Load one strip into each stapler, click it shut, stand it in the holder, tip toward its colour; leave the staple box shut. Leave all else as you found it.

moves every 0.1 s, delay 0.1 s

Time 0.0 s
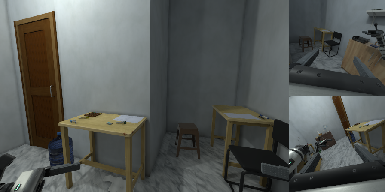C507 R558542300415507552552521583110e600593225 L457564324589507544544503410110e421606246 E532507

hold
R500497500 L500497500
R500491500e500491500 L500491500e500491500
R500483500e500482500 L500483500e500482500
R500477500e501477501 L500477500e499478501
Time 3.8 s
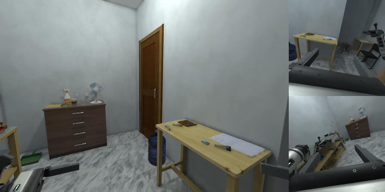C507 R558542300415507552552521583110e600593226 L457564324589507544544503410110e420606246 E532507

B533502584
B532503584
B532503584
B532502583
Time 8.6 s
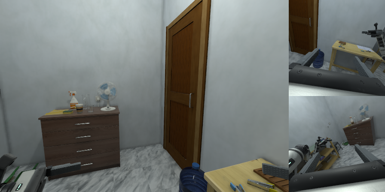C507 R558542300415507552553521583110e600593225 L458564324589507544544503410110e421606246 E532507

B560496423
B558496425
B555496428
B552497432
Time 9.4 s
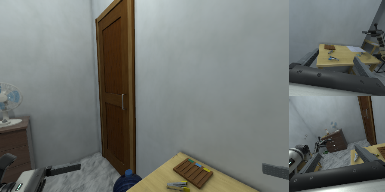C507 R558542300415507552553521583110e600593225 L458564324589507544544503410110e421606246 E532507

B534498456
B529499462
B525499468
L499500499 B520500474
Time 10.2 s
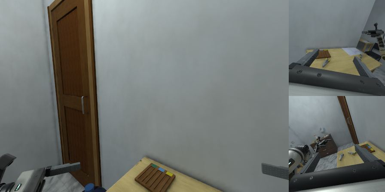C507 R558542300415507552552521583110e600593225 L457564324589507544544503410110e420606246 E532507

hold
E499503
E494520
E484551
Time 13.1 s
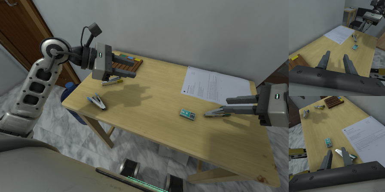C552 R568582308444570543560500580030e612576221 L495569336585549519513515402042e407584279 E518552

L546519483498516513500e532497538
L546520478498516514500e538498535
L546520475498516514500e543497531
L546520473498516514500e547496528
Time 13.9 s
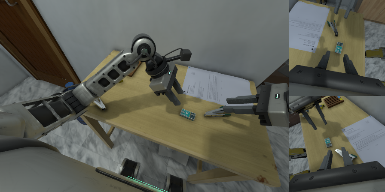C552 R568582308444571543561500580030e612576222 L535587316557579479461503408042e443581307 E518552

L507503495500503503500
R500500500
hold
L500500500
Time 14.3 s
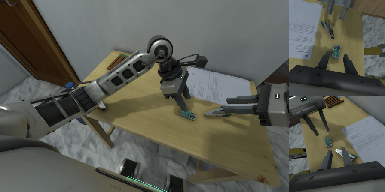C552 R568582308444571543561500580030e612576222 L539588314551582475456500410042e451579309 E518552

hold
L503511498499500499495
L509531495
L510538494
L506530496
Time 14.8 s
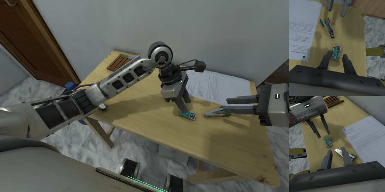C552 R568582308444571543561500580030e612576222 L541595313552582474456500410037e451581307 E518552

L502517499
L500507500
hold
hold
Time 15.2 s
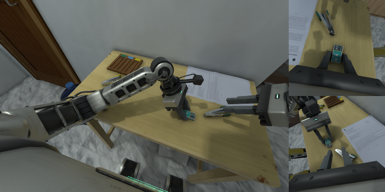C552 R568582308444571543561500580030e612576222 L543604312552582474456500410037e450584304 E518552

L500500500500500500490
hold
hold
L500500500500500500497
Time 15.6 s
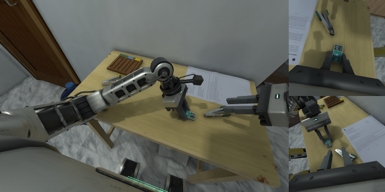C552 R568582308444571543561500580030e612576222 L543604312552582475456500410028e450584304 E518552

hold
L500500500500500500490
L500500500500500500497
hold
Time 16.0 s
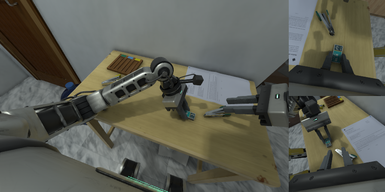C552 R568582308444571543561500580030e612576222 L543603312552582475456500410027e450584304 E518552

hold
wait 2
R489498496494503510470 L500491500
R478497491487506520500 L500482500501501499490e504497503
R474496489484507524500 L498479500505503496490
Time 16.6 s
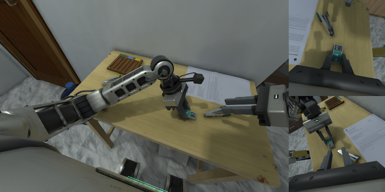C552 R565581307438567540563511577015e612577222 L543601312552582475456500410027e450583305 E518552

R475495489484507524500 L495481501509505491500
R475494489484507523500 L492483501515507485500
R482496492488505517500 L493488500513507487500
L496495500506504494500
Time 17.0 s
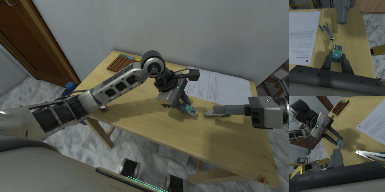C552 R554579302421551533559550563000e607582220 L540593312563576483450523416027e445583304 E518552

R499500500 L500500500
hold
R500500500500500500500 L500500500
hold
R497499498496502505500 L499497501504503495500
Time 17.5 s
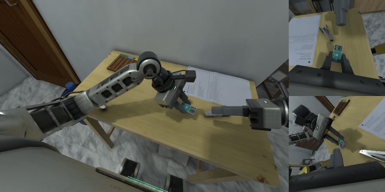C552 R553579302420550533558553562000e606583219 L540592312565575484449526418027e442584303 E518552

R489497495489507516500 L497490502513508485500
R483495493484510524500 L495485502519512477500
R481494492483511526500 L494484502521514475500
R482494493483511526500 L494484502522515475500
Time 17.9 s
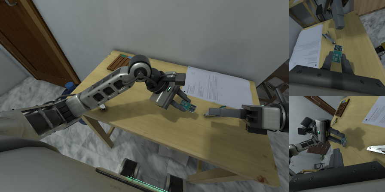C552 R549578300413537534550573547000e602586215 L539589312577563488448549430027e434585300 E518552

R482495494482511526500 L494484501522514475500
R483495494482511526500 L494483501521514475500e482505482
R484495494483511526500 L493483500521515475500e490507482
R486495497485509523500 L492483500522515474500
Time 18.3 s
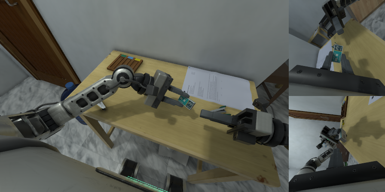C552 R541576297410512543521596517000e592591204 L536581313593535485462585462027e423587292 E518552

R488497503489507517500 L492484500522514474500
R490498509493504510500e485507501 L494487499518511479500
R492499514e492508512 L497493499509506489500
R495500514500500501500e498505514 L499498499
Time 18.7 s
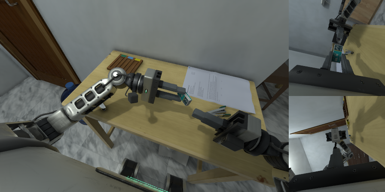C552 R536574298415496552495600499000e582594199 L532575313596506473492600496027e424591286 E518552

Re501502507
hold
R500500500
hold
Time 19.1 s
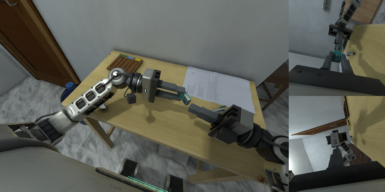C552 R535574301415495552494600499000e582595203 L532574313596504471495600498027e425591286 E518552

R499500502
R498500504
R498500507499501499500
R497500508
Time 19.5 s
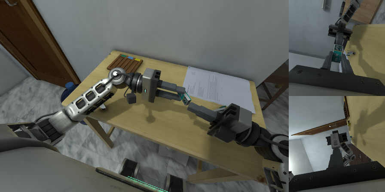C552 R534574303415496552494600499000e582596204 L532574313596505471495600498027e425591286 E518552

R498500506
hold
R500500500 L502500496500501500500
R502500493
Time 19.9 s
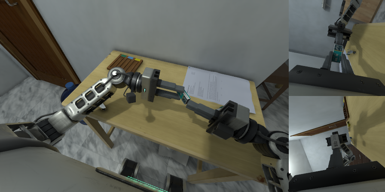C552 R534574304415497552495600498000e582596206 L532574314596505472495600498027e424591286 E518552

R503500490
hold
R500500499500500500537
hold
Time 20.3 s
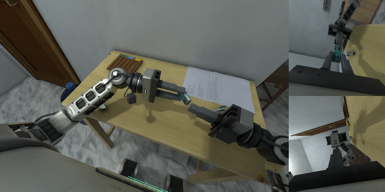C552 R535574301415497553495600498000e583595203 L532574313596505471495600498027e425591286 E518552

hold
hold
hold
hold
hold
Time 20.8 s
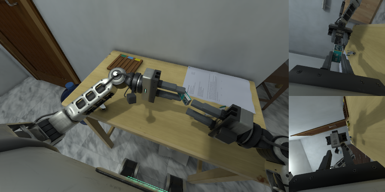C552 R534574301415497553495600498037e582595203 L532574313596505471495600498027e425591286 E518552

hold
R500500503
R500500511
R500500517
R500501518
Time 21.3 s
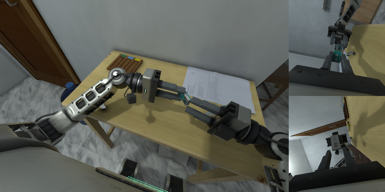C552 R534574305415497553495600498037e583596205 L532574313596505471495600498027e425591286 E518552

R500500514
R500500507
hold
hold
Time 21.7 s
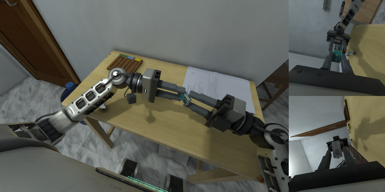C552 R534574309415497553495600498037e583597211 L532574313596505471495600498027e425591286 E518552

R500500500500500500490
hold
hold
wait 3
L500500500500500500510
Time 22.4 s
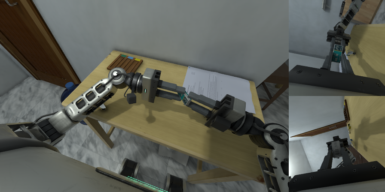C552 R534574309415497553495600498028e583597211 L532574313596505471495600498027e425591286 E518552

L500500500500500500505
hold
hold
L500500500500500500496
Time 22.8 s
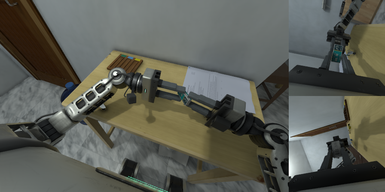C552 R534574309415497553495600498028e583597211 L532574313596505471495600498032e425591286 E518552

hold
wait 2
R500500500500500500509
hold
hold
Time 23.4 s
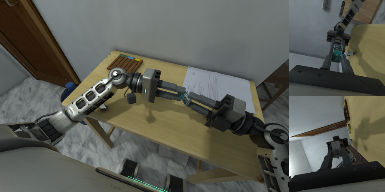C552 R534574309415497553495600498034e583597211 L532574313596505471495600498028e425591286 E518552

hold
R500500496
R500500489500501500500
R501500483500503500500
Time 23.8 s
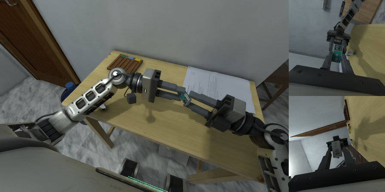C552 R534574309415497553495600498037e583596211 L532574313596505471495600498028e425591286 E518552

R500499481500503500500
R499499484500502500500e493498480
hold
hold
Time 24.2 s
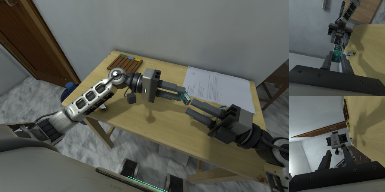C552 R534574301417497556495600498037e582595201 L532574313596505471495600498028e425591286 E518552

hold
hold
R500500500500500500463
hold
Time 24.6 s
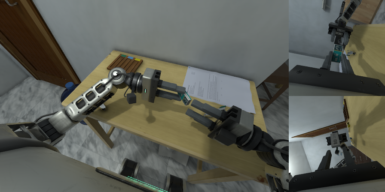C552 R534574301417497556495600498037e581595201 L532574313596505471495600498028e425591286 E518552

hold
hold
R500500501
R499500504
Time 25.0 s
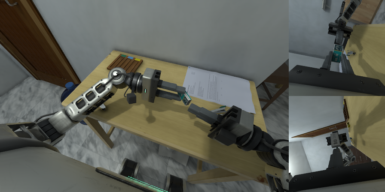C552 R534574301417497556495600498000e581595201 L532574313596505471495600498028e425591286 E518552

R498500507
R498500508
R498500506
hold
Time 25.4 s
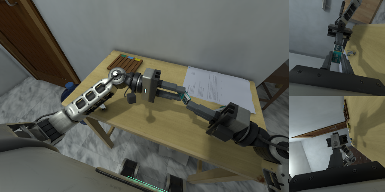C552 R534574304417497556495600498000e581596204 L532574313596505471495600498028e425591286 E518552

R501500498
R503500492 L500500500500500500497
R503500489 L500500500500500500496
L500500500500500500490
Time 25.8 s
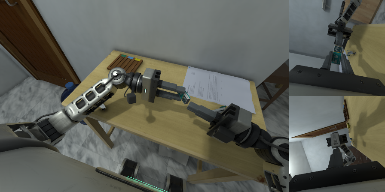C552 R534574302417497556495600498000e581595203 L532574313596505471495600498027e425591286 E518552

hold
R500500500
hold
hold
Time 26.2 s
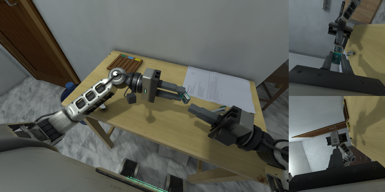C552 R534574301417497556495600498000e581595201 L532574313596505471495600498027e425591286 E518552

L500500500500500500508
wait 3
L500500500500500500508
hold
hold
R499500504
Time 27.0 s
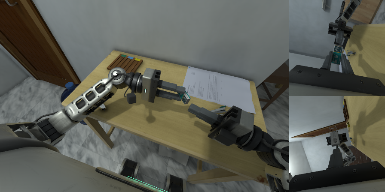C552 R534574301417497556495600498000e581595201 L532574313596505471495600498027e425591286 E518552

R498500508
R497501509
R498500507501501501500
R499500506
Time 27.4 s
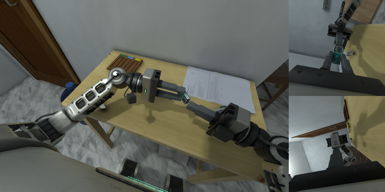C552 R534574304417497556495600498000e581596204 L532574313596505471495600498027e425591286 E518552

R499500505500500500500
R499500504
hold
hold
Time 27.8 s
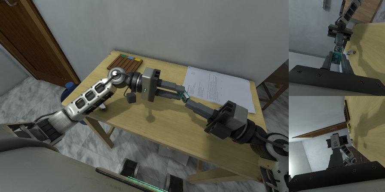C552 R533574305417496556494600499000e581596205 L532574314596505473495600498027e424591286 E518552

L501500496500501500509
hold
hold
hold
hold
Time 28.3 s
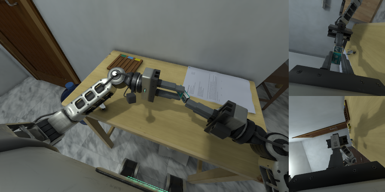C552 R533574305417496556494600498000e581596205 L532574314596505473495600499028e424591286 E518552

hold
R501500495500499500500
R503500490500497500500
R502500492 L501499499500501500500
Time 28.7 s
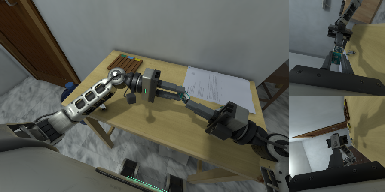C552 R534574304417496555494600498000e581596205 L532574313596505472495600498027e424591286 E518552

R501499497500499500537
hold
R500500500
hold
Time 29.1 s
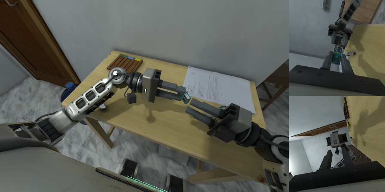C552 R534574303416496554494600498037e582595204 L532574313596505471494600498027e425591286 E518552

R500500501
R500500508
R500501515
R501501518
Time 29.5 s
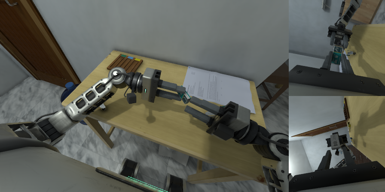C552 R534574305416496554494600498037e582596205 L532574313596505471494600499027e425591286 E518552

R501500516
R500500510
hold
hold
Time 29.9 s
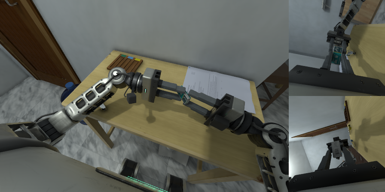C552 R534574311416496554494600498037e583597212 L532574313596505471494600498027e425591286 E518552

R500500499500500500490
hold
R500500500500500500497
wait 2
R500500500500500500496 L500500500500500500510
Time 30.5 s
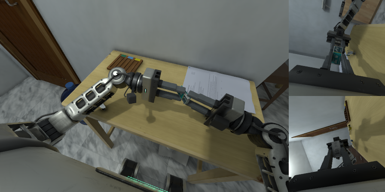C552 R534574311416496554494600498027e583597212 L532574313596505471494600499027e425591286 E518552

R500500500500500500509
hold
hold
L494500502
L484500505
